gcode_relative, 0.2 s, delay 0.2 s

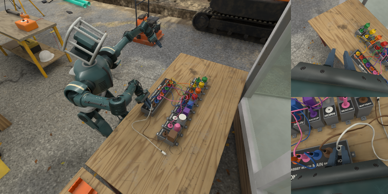R 455 -19 73, 62 -17 -76, -26 -97 0, 13. L 407 451 306, 57 24 -79, 40 -92 1, 27. Base. Camera 686 -720 988, -24 63 -74, 95 31 -4

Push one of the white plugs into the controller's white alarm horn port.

T1 G91 G1 X0.0 Y0.0 Z0.0 A0.0 B0.0 C0.0 S25.1
